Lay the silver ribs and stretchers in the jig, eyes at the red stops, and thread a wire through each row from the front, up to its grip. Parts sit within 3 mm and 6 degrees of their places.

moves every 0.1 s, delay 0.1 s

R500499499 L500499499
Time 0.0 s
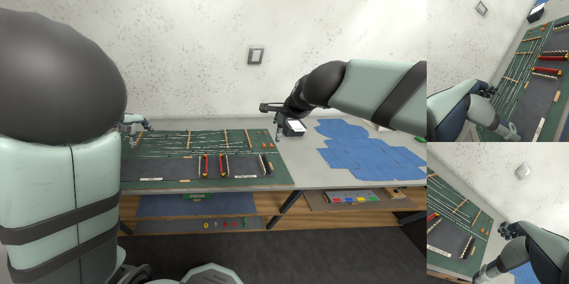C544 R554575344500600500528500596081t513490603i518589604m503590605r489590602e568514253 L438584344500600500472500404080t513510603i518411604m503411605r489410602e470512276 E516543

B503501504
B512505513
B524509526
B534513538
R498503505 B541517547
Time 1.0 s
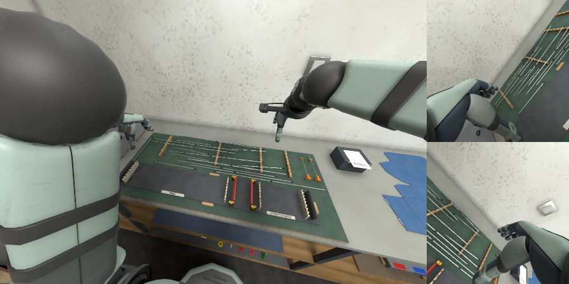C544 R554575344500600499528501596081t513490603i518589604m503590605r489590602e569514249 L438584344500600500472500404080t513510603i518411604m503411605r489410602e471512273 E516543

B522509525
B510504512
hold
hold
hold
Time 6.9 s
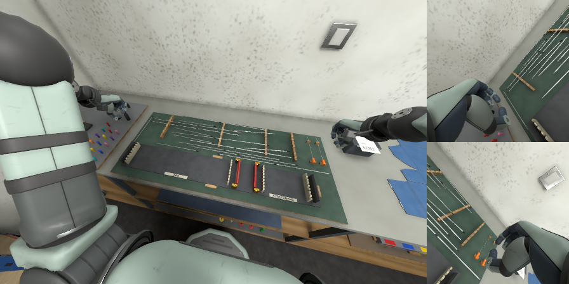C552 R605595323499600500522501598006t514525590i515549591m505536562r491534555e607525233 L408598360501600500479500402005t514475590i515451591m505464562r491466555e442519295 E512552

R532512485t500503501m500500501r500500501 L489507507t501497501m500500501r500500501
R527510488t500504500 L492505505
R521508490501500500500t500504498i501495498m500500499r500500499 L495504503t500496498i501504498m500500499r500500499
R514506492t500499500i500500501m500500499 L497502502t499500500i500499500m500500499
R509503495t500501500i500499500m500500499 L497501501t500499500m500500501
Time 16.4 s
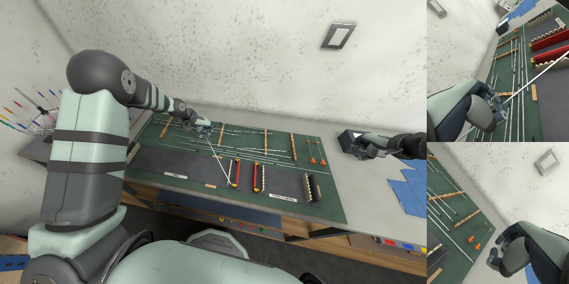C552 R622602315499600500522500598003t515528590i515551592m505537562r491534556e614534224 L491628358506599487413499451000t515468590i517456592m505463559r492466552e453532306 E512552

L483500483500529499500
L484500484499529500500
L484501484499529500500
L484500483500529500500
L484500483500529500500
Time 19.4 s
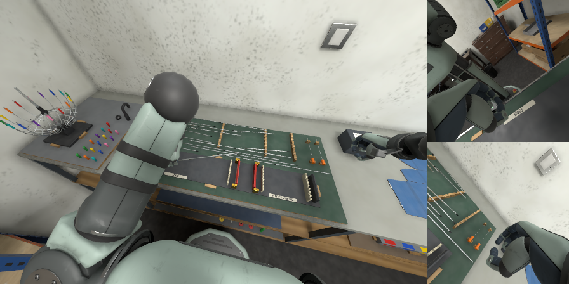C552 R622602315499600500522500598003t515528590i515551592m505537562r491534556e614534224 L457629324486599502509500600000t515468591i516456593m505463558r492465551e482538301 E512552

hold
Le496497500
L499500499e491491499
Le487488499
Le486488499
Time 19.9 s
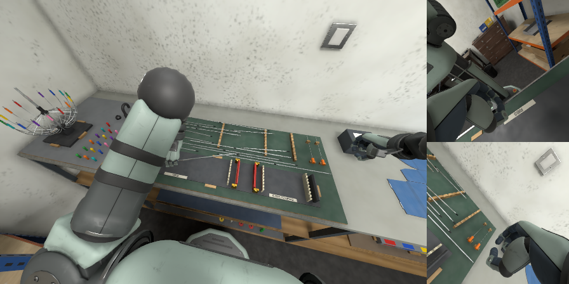C552 R622602315499600500522500598003t515528590i515551592m505537562r491534556e614534224 L458629324486599502509500600000t515468591i516456593m505463558r492465551e480537301 E512552

L498500499e485489499
Le485490500
L499500499e485492501
Le485493501
L499500499e485494501
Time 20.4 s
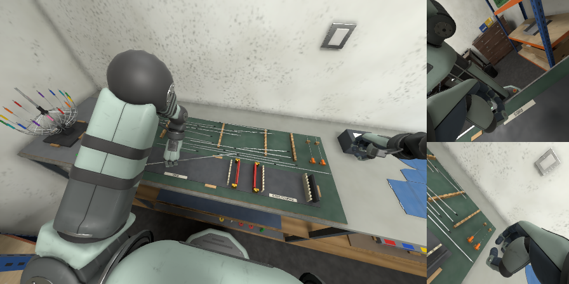C552 R622602315499600500522500598003t515528590i515551592m505537562r491534556e614533224 L458629324487599502509500600000t515468591i516456593m505463558r492465551e473530300 E512552

L499500499501500501500e489496501
L499500499501500502500
L500499499501500505500
L500498498503500509500
L501498498504501512500
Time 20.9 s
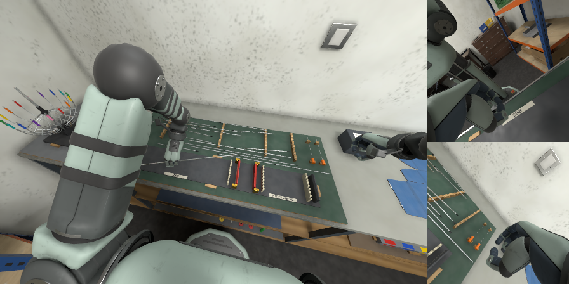C552 R622602315499600500522500598003t515528590i515551592m505537562r491534556e615534224 L458629324481598503509498600000t515468591i516456593m505463558r492465551e470528300 E512552

L501498498504501513500t500497499
L500498498503500511500
L499499498502500507500
L499499499501500504500
L499500499501500502500
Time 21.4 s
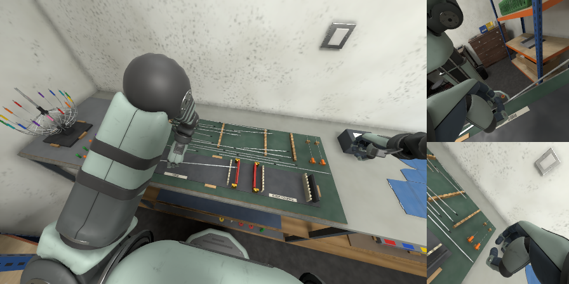C552 R622602315499600500522500598003t515528590i515551592m505537562r491534556e614533224 L458628323463592509511495599000t515468591i516456592m505463558r492465551e480530296 E512552

hold
hold
L499502499
L499506499500501499500
L499513499499501499500e497508509
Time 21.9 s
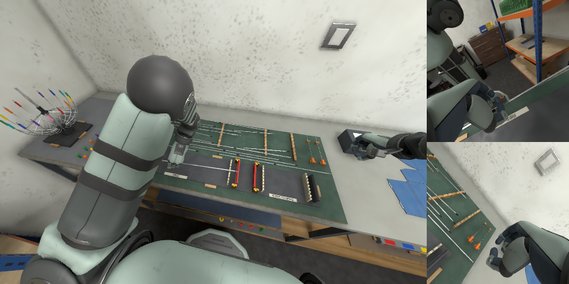C552 R622602315499600500522500598003t515528590i515551592m505537562r491534556e614533224 L458629323462592510511494599000t515468591i516456592m505463558r492465551e481530296 E512552

L499518499499501499500
L500522499499501499500
L500523499499502499500
L499520499
L499516499
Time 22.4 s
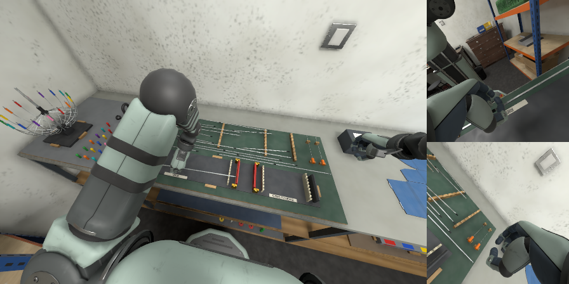C552 R622602315499600500522500598003t515528590i515551592m505537562r491534556e614534224 L458640323464593509513496599000t515468591i516456592m505463558r492465551e481537301 E512552

L499513499
L499510499
L499508499
L500506499
hold
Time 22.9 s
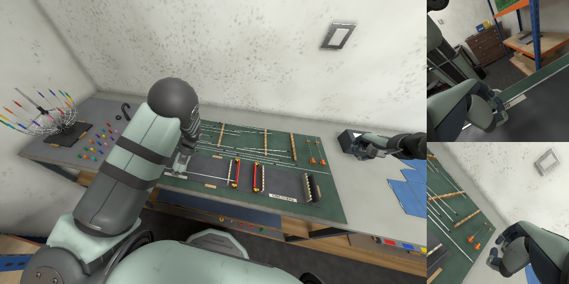C552 R622602315499600500522500598003t515528590i515551592m505537562r491534556e614534224 L458646323463593509513496599000t515468591i516456592m505463558r492465551e481542304 E512552

Lt499498499
Lt499499500i500501500
Lt499500500i500499500
Lt500501500
Lt500502500i500499500
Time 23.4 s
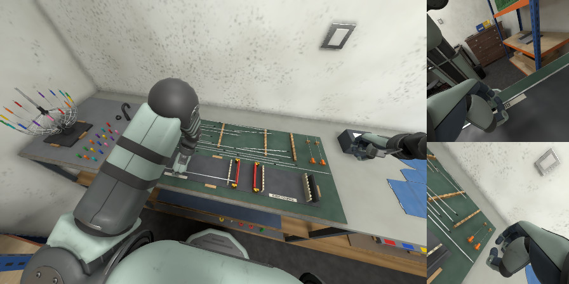C552 R622602315499600500522500598003t515528590i515551592m505537562r491534556e614534224 L458647323463593509513496599000t515468590i516456592m505463558r492465551e481542304 E512552

L499501499i500499500
Lt500504500i500497500
Lt499505500i499495500
Lt499503500m500500501r500500501
Lt499501500i499497500m500500502r500501502
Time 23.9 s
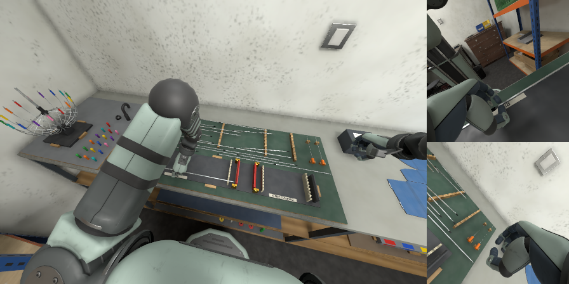C552 R622602315499600500522500598003t515528590i515551592m505537562r491534556e614534224 L458647323464593509513496599002t515473591i515452592m505463558r492465551e481543304 E512552

Lt500498500r500501503
Li500499499m500500502r500501503
Lt500499500i500500499m500500502
hold
Lm500500502
L499499499500500499500
L499499499499500498500
L498500500499500496500
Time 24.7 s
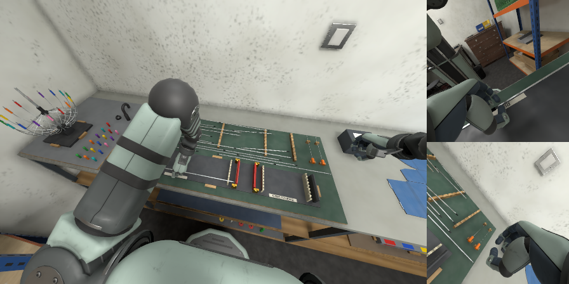C552 R622602315499600500522500598003t515528590i515551592m505537562r491534556e614534224 L458647323464593509513496599002t515472591i515449592m505464562r492466555e481542304 E512552

L497500500499499492500
L497499499498498489500
L497499499497498487500
L497500499498498488500
L497500499499498491500
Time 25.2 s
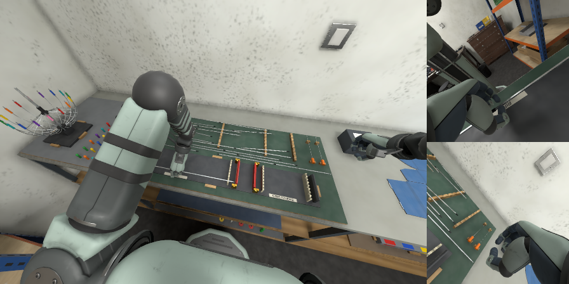C552 R622602315499600500522500598003t515528590i515551592m505537562r491534556e614534224 L458647323479598505510497599002t515472591i515449592m505464562r492466555e473540306 E512552

L498499499499499494500
hold
hold
Lt500499500i500502500
Lt500495500i501505500
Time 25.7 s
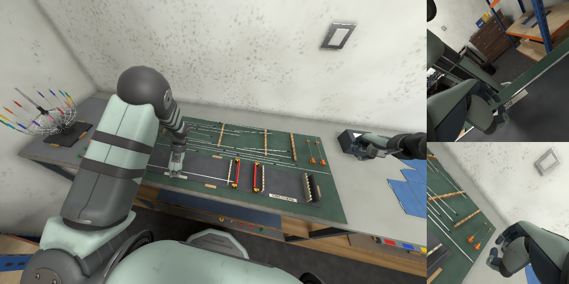C552 R622602315499600500522500598003t515528590i515551592m505537562r491534556e614534224 L458647323488599503509498600002t515472591i515449592m505464562r492466555e468539308 E512552

hold
Li501505500
Lt500497500i500505500
Lt500497500i499500500
Lt500496500
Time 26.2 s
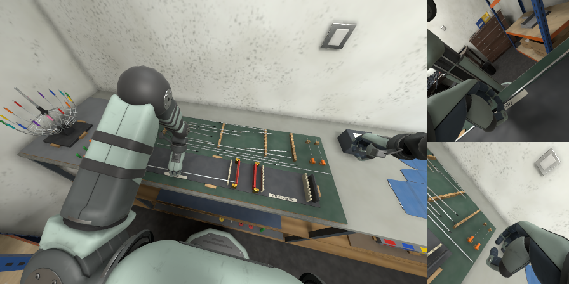C552 R622602315499600500522500598003t515528590i515551592m505537562r491534556e614534224 L458647322488599503509498600000t515467591i516455592m505464562r492466555e468539308 E512552

Lt500499498i500503498m500500499
Li501504498m500500498r500499498
Li501505498m500500497r500500498
Lr500500498
L499499500m500500498r500500498
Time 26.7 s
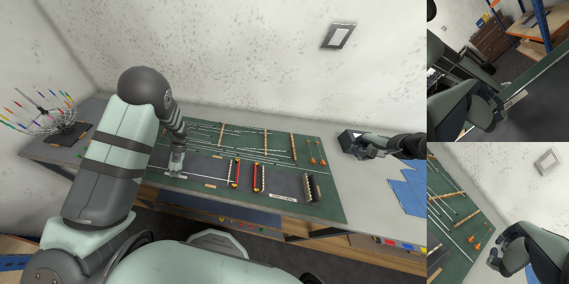C552 R622602315499600500522500598003t515528590i515551592m505537562r491534556e614534224 L458647322488599503509498600000t514467590i516455592m505464560r492466553e468539308 E512552

L499496500t500498500
L499492500
L499487499
L499483500
L499483501500501499500
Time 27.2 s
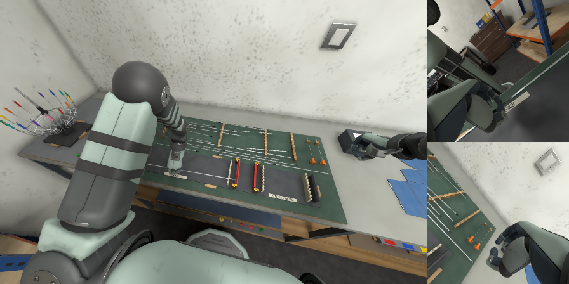C552 R622602315499600500522500598003t515528590i515551592m505537562r491534556e614534224 L458643323488599503509498600000t514468591i516456592m506464559r492466552e468536306 E512552

L499487501
L499493500
Lt501497498i500502499m500500499
hold
hold
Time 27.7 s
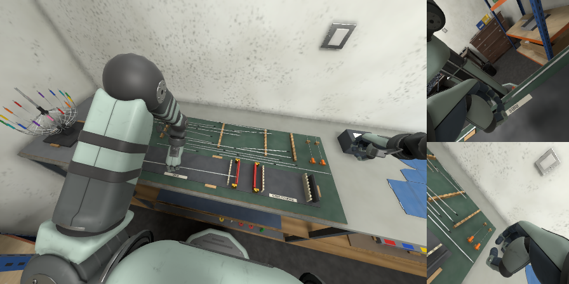C552 R622602315499600500522500598003t515528590i515551592m505537562r491534556e614534224 L458638323489599503510498600000t514468591i516456592m506464558r492466552e468533304 E512552

L500502498
L500504498
L500508499500501499500
L500511499500502499500
L500512499
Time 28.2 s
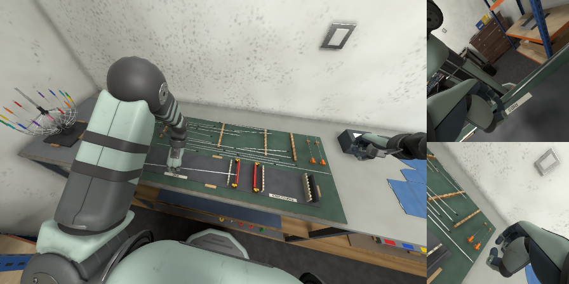C552 R622602315499600500522500598003t515528590i515551592m505537562r491534556e614534224 L458641323490599503511498599000t515467591i516456592m506464558r492466552e468534305 E512552

L499510499
L499509499
L499508499
L499506499
L499504499
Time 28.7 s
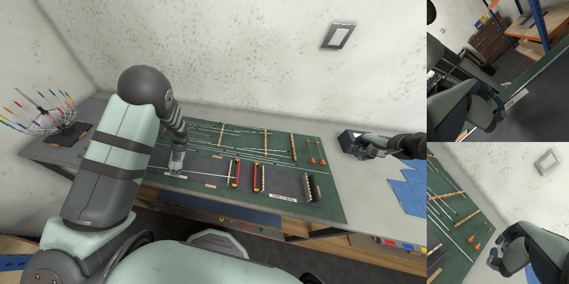C552 R622602315499600500522500598003t515528590i515551592m505537562r491534556e614534224 L459646323490599503511498599000t515467591i516456592m506464558r492466552e469538307 E512552

hold
Lt500498499i500502499
L499500500t500499500i500501500
Lt500501500i500499500
L499500499
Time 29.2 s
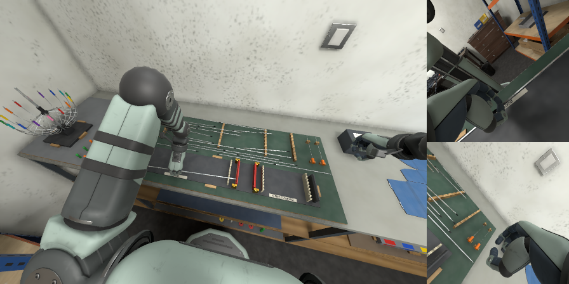C552 R622602315499600500522500598003t515528590i515551592m505537562r491534556e614534224 L459647323490599503511498599000t514467591i516456592m506464558r492466552e469539307 E512552

Lt500502500i500498500
Lt500505500i499494500m500500502r500500502
Lt500504500r500500503
Lt500502500m500501503
Lm500500502r500500502
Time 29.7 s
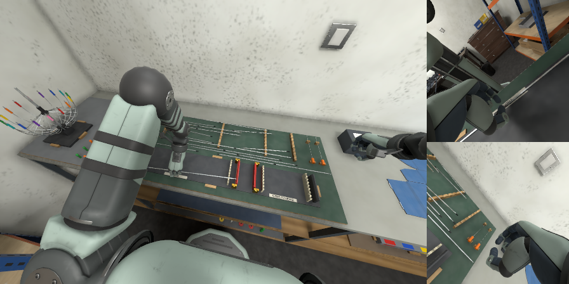C552 R622602315499600500522500598003t515528590i515551592m505537562r491534556e614534224 L459647323490599503511498599001t514471591i515451592m506464559r492466553e469539307 E512552

Lm500500502
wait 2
Lm500500501
L499499499
L499495499
L499490499
L499483499
L499479499
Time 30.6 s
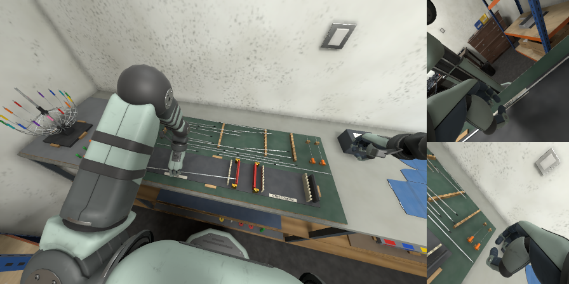C552 R622602315499600500522500598003t515528590i515551592m505537562r491534556e614534224 L459646323490599503511498599002t514472591i515449592m506464562r492466555e469537306 E512552

L499482499
L499488499
L499494500
hold
hold
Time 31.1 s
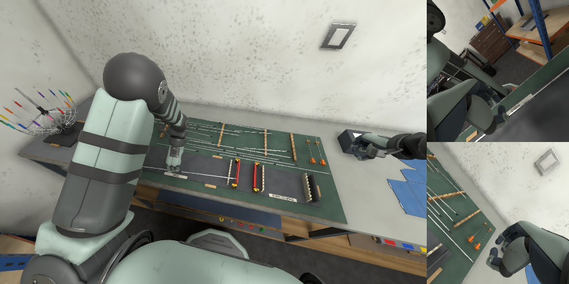C552 R622602315499600500522500598003t515528590i515551592m505537562r491534556e614534224 L459637323490599503511498599002t514472591i515449592m506464562r492466555e469532303 E512552

hold
L498503499
L498507499500499499500
L498514500500497497500
L498519501500496496500
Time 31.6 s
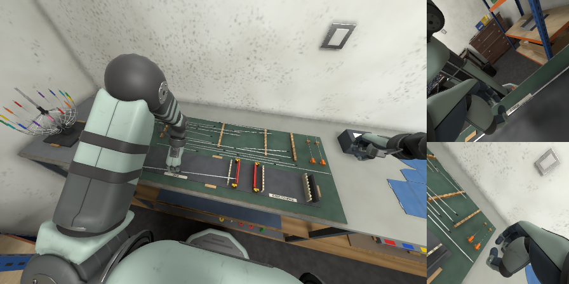C552 R622602315499600500522500598003t515528590i515551592m505537562r491534556e614534224 L458639323490599503511498599002t514472591i515449592m506464562r492466555e468533304 E512552

L498519500500497497500
L499516500
L499512499
L499508499
L499504500
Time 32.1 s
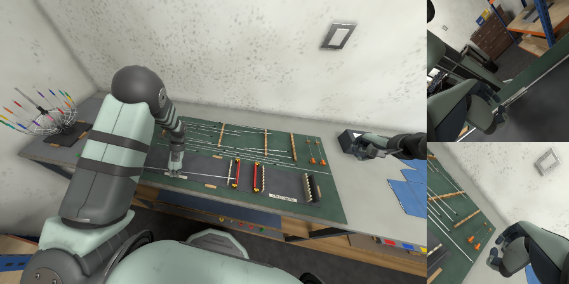C552 R622602315499600500522500598003t515528590i515551592m505537562r491534556e614534223 L458648323494600502506498600002t514472591i515449592m506464562r492466555e465539309 E512552

hold
L499500499
Lt500498500i500502500
Lt500495500i501506500
hold
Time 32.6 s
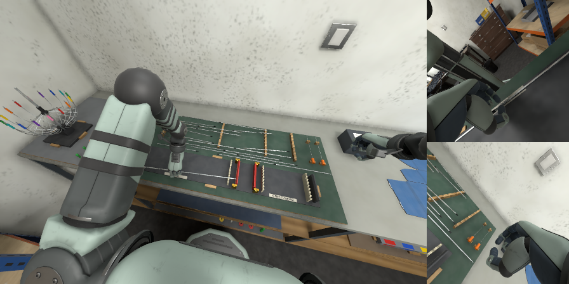C552 R622602315499600500522500598003t515528590i515551592m505537562r491534556e614534224 L458649323494600503506498600001t514471591i515450592m506464562r492466555e466540309 E512552

Lt500496499i501506499
Lt500496500i500504499
Li500503499
Lt500497500
Lt501499498i501503498m500499499
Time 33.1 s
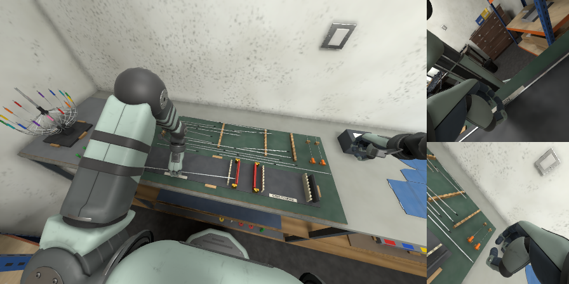C552 R622602315499600500522500598003t515528590i515551592m505537562r491534556e614534224 L458649323494600503506498600000t514466591i516456592m506464562r492466555e466540309 E512552

Lt501498498i501504498m500500498r500500498
hold
Lt500500499i500501499
Lt500503500i499496500m500500501r500500501
Lt500505500i499493500m500500502r500500502
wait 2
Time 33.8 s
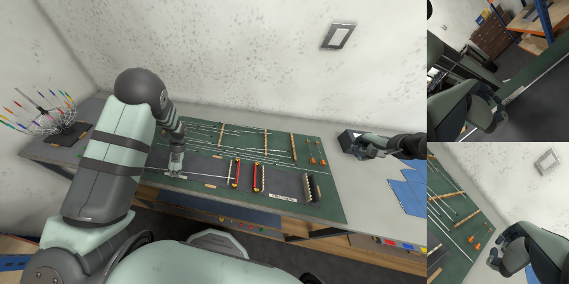C552 R622602315499600500522500598003t515528590i515551592m505537562r491534556e614534224 L458649323494600503506498600000t515469590i516453591m506464562r492466555e466540309 E512552

hold
Lt500501500
L499499499
L499495499
L499490499
L499483499
L499479499500499500500
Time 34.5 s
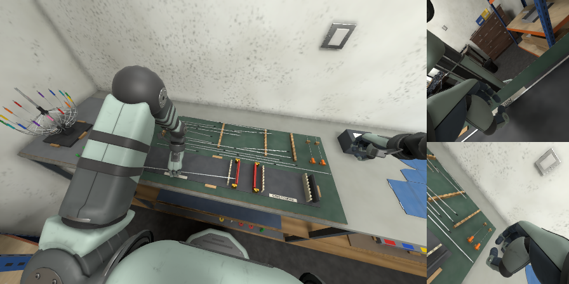C552 R622602315499600500522500598003t515528590i515551592m505537562r491534556e614534223 L458647323494600503506498600002t515471590i515450592m506464562r492466555e466539308 E512552

L499482499
L499488500
L499494500
hold
L499499499
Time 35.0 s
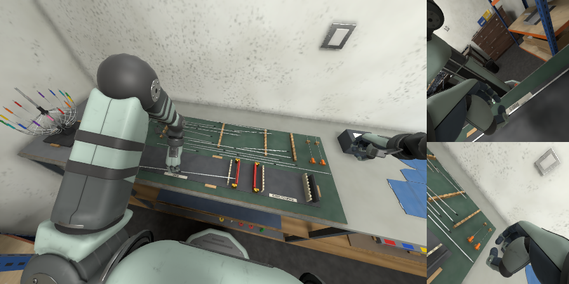C552 R622602315499600500522500598003t515528590i515551592m505537562r491534556e614534224 L458639323494600502506498600002t515472590i515450592m506464562r492466555e465533305 E512552

hold
L499500499
L498503500
L497508500
L496514500
L496519500499499499500
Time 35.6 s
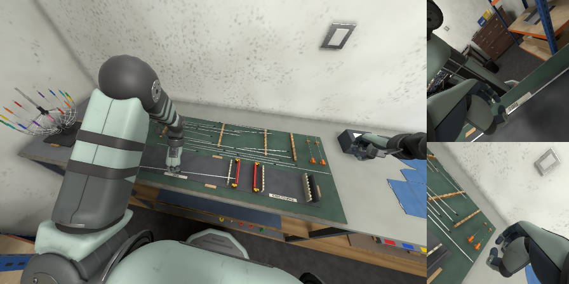C552 R622602315499600500522500598003t515528590i515551592m505537562r491534556e614534224 L458641323494600502506498600002t515472590i515450592m506464562r492466555e465534306 E512552

L497518500
L498515500
L499511500e506512504
L499508499e507510503
hold
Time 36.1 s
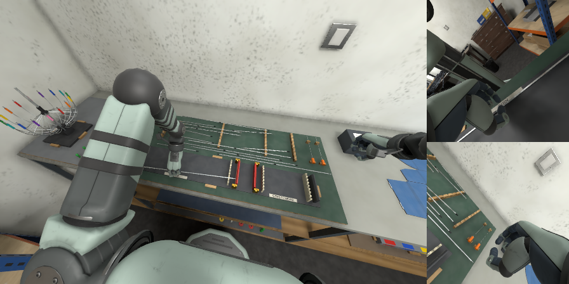C552 R622602315499600500522500598003t515528590i515551592m505537562r491534556e614534223 L457649324495600501505499600002t515472590i515450592m506464562r492466555e465542310 E512552

hold
L499500499
Lt500496500i500503500
Lt500495500i500505500
hold
Lt500496500i501505500
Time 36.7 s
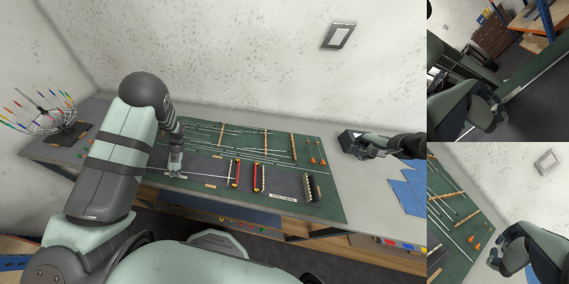C552 R622602315499600500522500598003t515528590i515551592m505537562r491534556e614534224 L457650324495600501505499600000t515468590i515453592m506464562r492466555e466543310 E512552

Lt500497500
Lt500499500i500501500
Li500502498m500500499r500500499
Lt500499498m500500498r500500498
Lt501498498i501503498
Lm500500498r500500498
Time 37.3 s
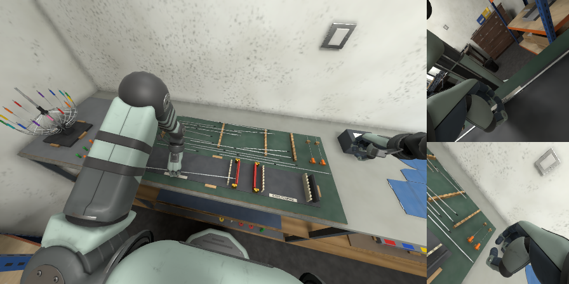C552 R622602315499600500522500598003t515528590i515551592m505537562r491534556e614534224 L457650324495600501505499600000t514467591i516455592m506464562r492466555e466543310 E512552

hold
L499498499
L499494499
L499490499
L499487499
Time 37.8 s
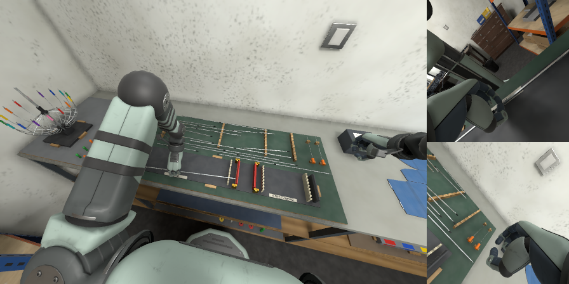C552 R622602315499600500522500598003t515528590i515551592m505537562r491534556e614534223 L457650324495600501505499600000t515467590i516456592m506464560r492466553e466542310 E512552

L499485499
L499484499
L499483500501500501500i500502499m500500499r500500499
L498483499501502503500
L498486498501503504500
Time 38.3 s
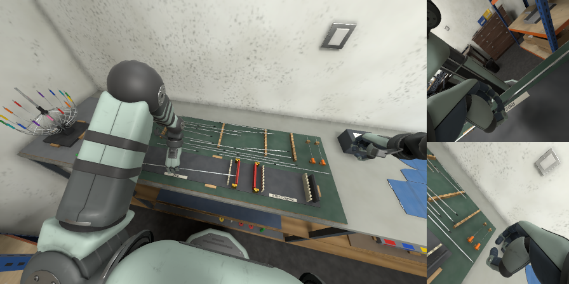C552 R622602315499600500522500598003t515528590i515551592m505537562r491534556e614534224 L457641324494600502505498600000t515467590i516456592m506464559r492466552e466536306 E512552

L499491499501503504500
L499495499
hold
L498499499
hold
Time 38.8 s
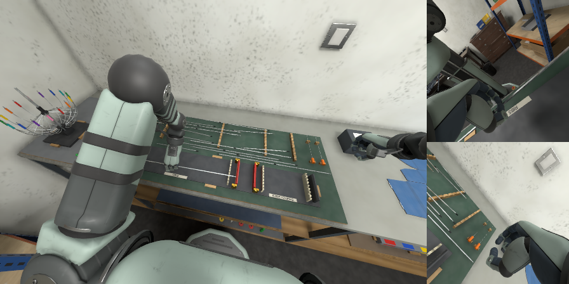C552 R622602315499600500522500598003t515528590i515551592m505537562r491534556e614534224 L456637323489599504509497600000t515467590i516456592m506464559r492466552e470533303 E512552

hold
L500503499500501500500
L501508500500502500500
L501512500500502499500
L501513499499502499500
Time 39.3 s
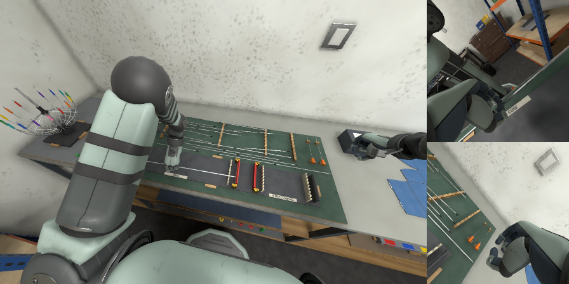C552 R622602315499600500522500598003t515528590i515551592m505537562r491534556e614534224 L457638323489599503510498599000t515467590i516456592m506464559r492466552e471534304 E512552

L500512499499503499500
L500509500
L500504499
hold
L499500499
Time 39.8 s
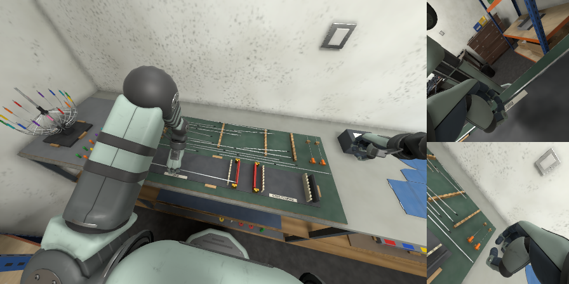C552 R622602315499600500522500598003t515528590i515551592m505537562r491534556e614534223 L458644323491600503513498599000t515467590i516456592m506464559r492466552e472538306 E512552

hold
hold
L499501499
L498503499
L498505499
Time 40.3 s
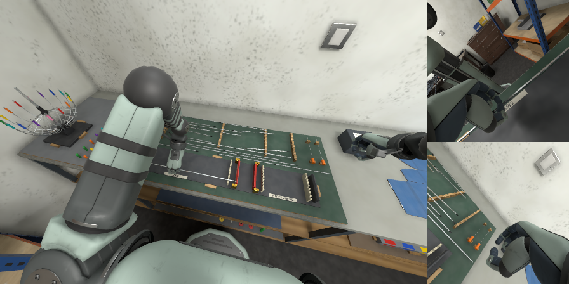C552 R622602315499600500522500598003t515528590i515551592m505537562r491534556e614534224 L458644323491600503513498599000t515467590i516456592m506464559r492466552e472538306 E512552

L498506500
L499505500
L499504500
L499502499
Lt500498499
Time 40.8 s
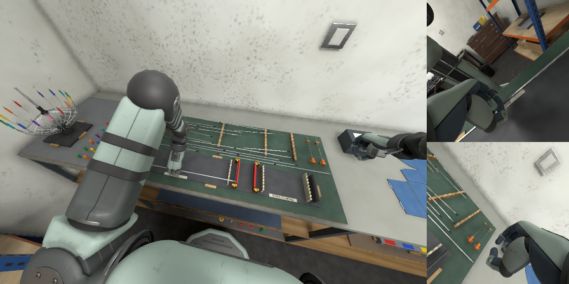C552 R622602315499600500522500598003t515528590i515551592m505537562r491534556e614534224 L457647323490600503513498599000t515467590i516456592m506464559r492466552e472541307 E512552

Lt500499500i500501500
Lt500501500i500499500
hold
Lt500502500i500498500
Lt500503500i500496500m500500501r500500501
Lt500504500i499495500m500500502r500500502
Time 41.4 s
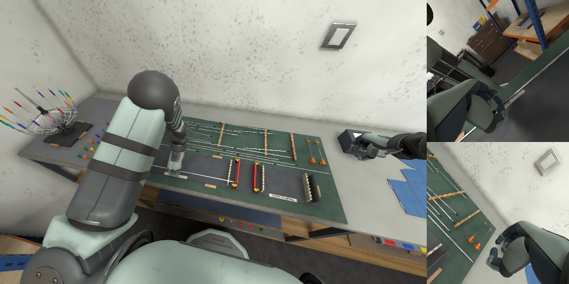C552 R622602315499600500522500598003t515528590i515551592m505537562r491534556e614534224 L457647323491600503513498599000t515468590i516455592m506464559r492466552e472541307 E512552

Lt500502500m500500503r500500503
Lt500501500
Lr500500502
hold
hold
L499495499
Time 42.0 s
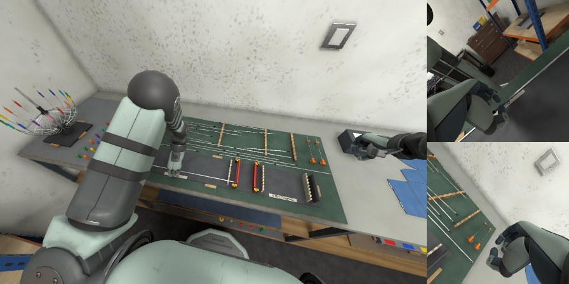C552 R622602315499600500522500598003t515528590i515551592m505537562r491534556e614534224 L457647323490600503513498599002t515471590i515450592m506464562r492466555e472541307 E512552

L499489499500499500500m499500501
L501479500500497500500
L504473502500494500500
L512478505501484500500
L521488508501474500500
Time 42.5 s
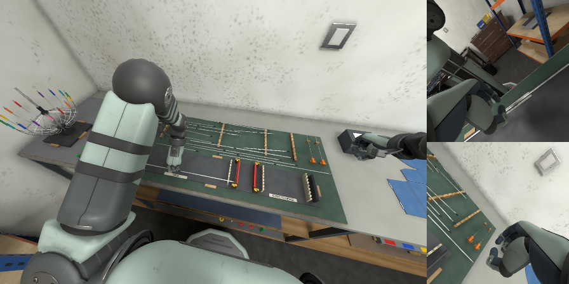C552 R622602315499600500522500598003t515528590i515551592m505537562r491534556e614534224 L459638324490599503505498600002t515471590i515450592m505464562r492466555e470535305 E512552

L528495512500466500500
L532499513500461500500
L534501514501459500500
L534501513501459500500
L535500513500459500500e469512505
